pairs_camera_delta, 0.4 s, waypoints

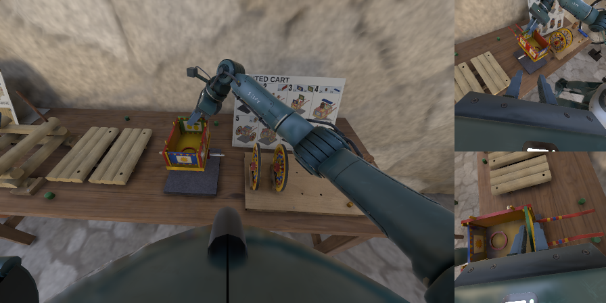R -122 -110 585, -64 49 60, 6 -74 67, 16. L -384 -46 273, 59 6 80, 63 58 -51, 32. Base. Head 0 48. Camera 543, 0 -67 -74

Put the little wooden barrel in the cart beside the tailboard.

R: position x=+50 y=-19 z=-36 rotation rx=-0.4 ry=+5.5 rz=+5.1 | L: position x=+0 y=+0 z=+0 rotation rx=-0.3 ry=-0.3 rz=+0.1 | base forward=+0 left=+0 turn_left=+0.0
